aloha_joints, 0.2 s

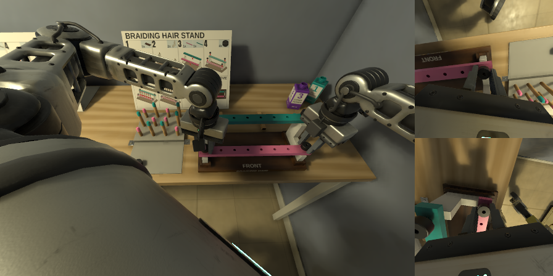R joints 79 14 -87 74 -100 87 90, 499 -34 97, 0 0 -100, -50 -86 0, 27. L joints 76 62 -92 134 75 -84 -90, 307 210 96, 0 0 -100, -30 95 0, 27. Torso joints 466. Base. Head 37 53. Camera 100 45 491, 48 37 -79, 60 -80 0
[1.319, 1.088, -1.604, 2.332, 1.307, -1.466, -1.575, 0.24, 1.376, 0.238, -1.519, 1.284, -1.750, 1.522, 1.574, 0.24, 0.466, 0.000, 0.000, 0.000, 0.645, 0.918]

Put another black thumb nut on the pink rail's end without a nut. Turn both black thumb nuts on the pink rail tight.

[1.327, 1.088, -1.609, 2.332, 1.311, -1.465, -1.802, 0.00, 1.368, 0.238, -1.507, 1.284, -1.760, 1.529, 1.799, 0.00, 0.466, 0.000, 0.000, 0.000, 0.645, 0.918]
